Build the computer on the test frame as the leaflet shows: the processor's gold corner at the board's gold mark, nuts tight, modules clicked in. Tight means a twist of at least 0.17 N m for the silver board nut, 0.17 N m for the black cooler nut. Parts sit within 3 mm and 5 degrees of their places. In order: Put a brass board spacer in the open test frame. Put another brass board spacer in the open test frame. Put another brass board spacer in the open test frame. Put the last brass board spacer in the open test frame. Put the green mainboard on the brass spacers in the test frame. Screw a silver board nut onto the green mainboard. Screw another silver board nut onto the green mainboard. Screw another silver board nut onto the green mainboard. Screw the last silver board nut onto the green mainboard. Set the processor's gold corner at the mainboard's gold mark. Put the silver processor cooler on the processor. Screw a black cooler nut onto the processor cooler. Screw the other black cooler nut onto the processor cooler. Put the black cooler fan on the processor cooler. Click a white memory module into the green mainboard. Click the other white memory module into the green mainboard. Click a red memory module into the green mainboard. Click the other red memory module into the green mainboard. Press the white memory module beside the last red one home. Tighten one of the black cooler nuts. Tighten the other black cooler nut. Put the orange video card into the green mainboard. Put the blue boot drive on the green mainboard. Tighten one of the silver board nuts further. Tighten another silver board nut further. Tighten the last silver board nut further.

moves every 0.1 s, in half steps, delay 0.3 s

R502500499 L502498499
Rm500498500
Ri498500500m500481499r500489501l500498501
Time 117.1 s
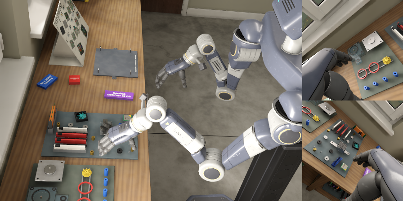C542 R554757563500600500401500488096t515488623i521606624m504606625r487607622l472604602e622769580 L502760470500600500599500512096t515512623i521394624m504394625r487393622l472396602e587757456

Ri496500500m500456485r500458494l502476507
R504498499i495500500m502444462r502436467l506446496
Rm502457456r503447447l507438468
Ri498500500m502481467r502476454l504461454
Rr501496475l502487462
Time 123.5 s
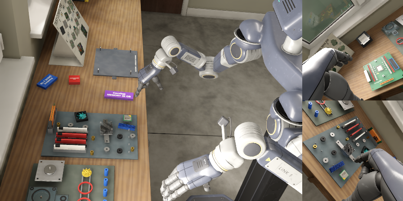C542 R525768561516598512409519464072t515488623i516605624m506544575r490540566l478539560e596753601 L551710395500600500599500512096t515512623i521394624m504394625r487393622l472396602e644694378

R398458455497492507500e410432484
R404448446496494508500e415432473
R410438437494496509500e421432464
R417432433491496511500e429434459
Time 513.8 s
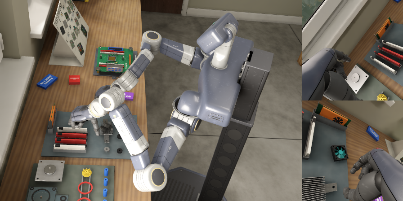C542 R482801560504600505409502541019t515523624i515571626m506543574r490540566l479540560e530746622 L468764495499600500594501465072t515513623i515394623m506457574r490460566l479461559e533764442

R520500405497488502500e498502429
R521504406495486503500e502500427
R519520413495486503500
R515538425497488502500
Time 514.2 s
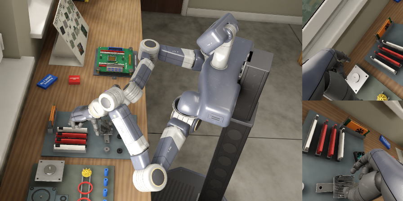C542 R486801538502600503405501532019t515523624i515571626m506543574r490540566l479540560e529747605 L468764495499600500594501465072t515513623i515394623m506457574r490460566l479461559e532763442

R510550454497490502500
R505550482497494502500
R503530498
hold
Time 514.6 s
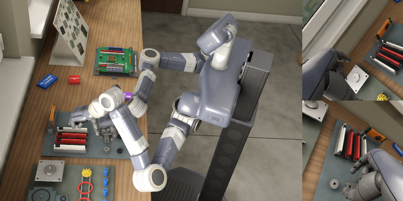C542 R489809522501600501403500523019t515523624i515571626m506543574r490540566l479540560e530752593 L468764495499600500594501465072t515513623i515394623m506457574r490460566l479461559e532764442

hold
hold
R501500502
hold
hold
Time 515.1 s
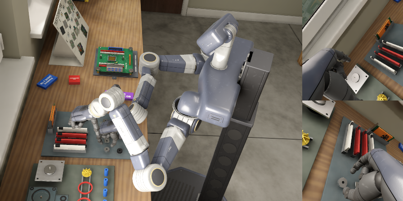C542 R489813521500600500402500522019t515523624i515571626m506543574r490540566l479540560e530754593 L468764495499600500594501465072t515513623i515394623m506457574r490460566l479461559e532764442

hold
hold
hold
hold
R503498501
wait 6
R504500502
R504510502500498500500
R501520502e501504497
R501526502
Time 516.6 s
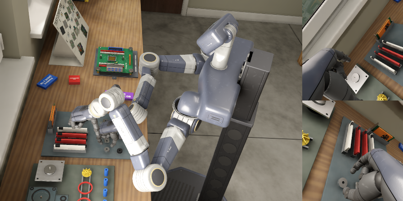C542 R489813521500600500402500522019t515523624i515571626m506543574r490540566l479540560e530754593 L468764495499600500594501465072t515513623i515394623m506457574r490460566l479461559e532764442

R503528501
R503524501
R503518501
R501510502
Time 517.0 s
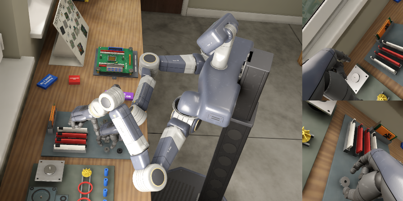C542 R489818521500600500402500521019t515523624i515571626m506543574r490540566l479540560e530757593 L468764495499600500594501465072t515513623i515394623m506457574r490460566l479461559e532764442

hold
hold
hold
hold
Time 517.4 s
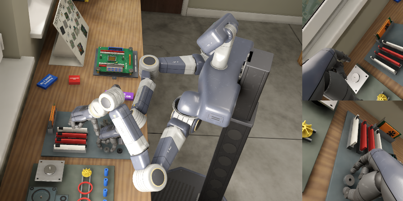C542 R489821521500600500402500521019t515523624i515570625m506543574r490540566l479540560e530758593 L468764495499600500594501465072t515513623i515394623m506457574r490460566l479461559e532763442

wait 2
Ri499501500
Rt500504500i499497500
R503500501t501505500i500496500
R503500501t500505500i500495500
Rt500504500i500494500
R504502499t500504500
Rt500504500i501493500
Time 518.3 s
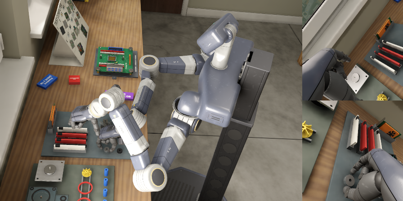C542 R489821521500600500402500521015t515526624i515569626m506543574r490540566l479540560e530758593 L468764495499600500594501465072t515513623i515394623m506457574r490460566l479461559e532764442

Rt500504500i501492499
Rt500504500i501491499
Rt500500499i501494499
Rt500504499i501490498r500500499l500500499
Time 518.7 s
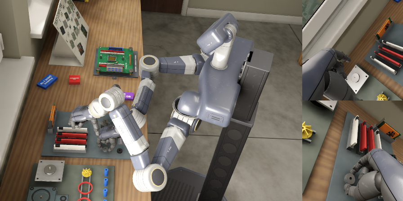C542 R489821521499600500402499521010t515531624i515567626m506543574r490540566l479540560e530758592 L468764495499600500594501465072t515513623i515394623m506457574r490460566l479461559e532763442

Rt501509497i502486496m500500497r500500497l500500497
Rt501512497i502484495
Rm500500497r500500497
Ri502486496m500500497r500500497l501501498
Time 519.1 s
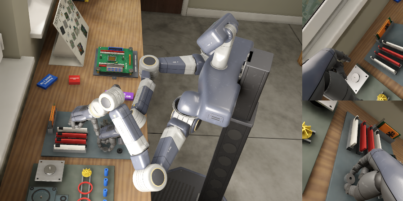C542 R488821521499600500402499521008t515531624i515566626m506543574r490540566l479540559e530758592 L468764495499600500594501465072t515513623i515394623m506457574r490460566l479461559e532764442

Rm500500497l501501498
Rm500500497r500500497l501501498
Rm500500497r500500497l500500498
hold
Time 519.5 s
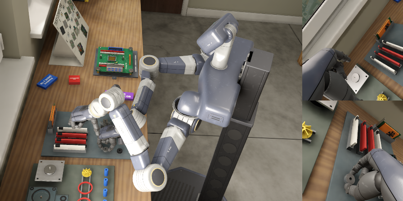C542 R489821521499600500402499521007t515531624i515564626m507543570r490540562l479540556e530758592 L468764495499600500594501465072t515513623i515394623m506457574r490460566l479461559e532764442

Rm500500497r500501497l500500498
hold
Rm500500497l500501498
hold
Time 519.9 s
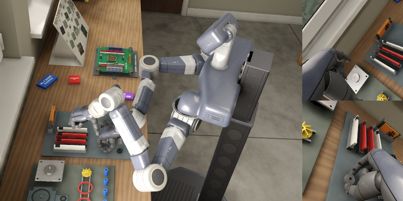C542 R489821521500600500402499521007t515531624i515564626m507544566r490541558l479541553e530758592 L468764495499600500594501465072t515513623i515394623m506457574r490460566l479461559e532764442

Rm500501498r499501499
hold
hold
Rt502512496m500501500r500502499
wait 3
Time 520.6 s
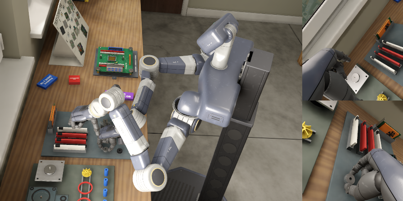C542 R489821521500600500402499521008t515531624i515564626m507545563r490542556l478542551e530758592 L468764495499600500594501465072t515513623i515394623m506457574r490460566l479461559e532764442

hold
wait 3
R507470503
R506438508e496464512
R503416529t500511497
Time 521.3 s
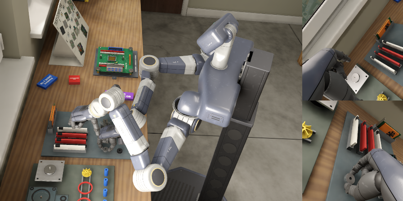C542 R489821521500600500402500521008t516532624i515564626m507545563r490543556l478542551e530758592 L468764495499600500594501465072t515513623i515394623m506457574r490460566l479461559e532764442

R506414552
R508428574500498500500
R510448590e500472589
R507466601e507476597
